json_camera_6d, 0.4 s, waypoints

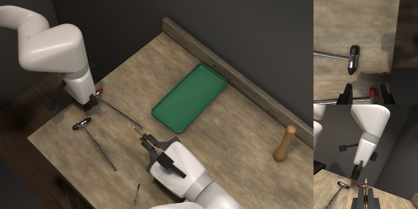R -15 94 1263, -70 -62 35, 66 -75 0, 5. L -205 -15 1426, 1 52 85, -72 -59 37, 38. Camera 2136, 0 -52 -85
{"right": {"position": [-0.015, 0.094, 1.263], "rotation": [-0.264, -0.236, -0.935, 0.663, -0.749, 0.001], "gripper": 0.005}, "left": {"position": [-0.205, -0.015, 1.426], "rotation": [-0.697, 0.615, -0.368, -0.717, -0.592, 0.368], "gripper": 0.038}}

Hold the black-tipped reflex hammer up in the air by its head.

{"right": {"position": [-0.015, 0.094, 1.263], "rotation": [-0.265, -0.236, -0.935, 0.663, -0.748, 0.001], "gripper": 0.000}, "left": {"position": [-0.228, 0.028, 1.399], "rotation": [-0.811, 0.500, -0.303, -0.585, -0.693, 0.422], "gripper": 0.041}}
